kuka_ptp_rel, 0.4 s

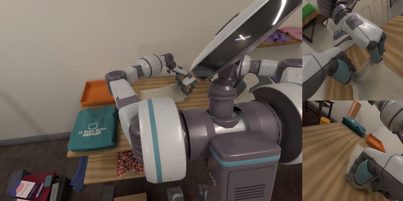R joints 100 47 -91 98 107 -53 -54, 672 -105 847, 0 0 -100, -6 100 0, 0, tips 21 44 153, 29 64 154, 8 63 156. L joints 101 22 -89 73 107 -54 -50, 785 -86 854, 0 -3 -100, 1 100 -3, 0, tips 22 -49 153, 30 -66 155, 7 -61 153. Torso joints 454. Base. Camera -178 213 1660, 71 -3 -71, -11 -99 -6

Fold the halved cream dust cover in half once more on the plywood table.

R: PTP_REL {A1 0.59, A2 0.11, A3 -0.06, A4 0.97, A5 -0.84, A6 0.26, A7 2.06}
L: PTP_REL {A1 0.74, A2 0.53, A3 -0.49, A4 0.41, A5 1.14, A6 0.13, A7 -0.28}
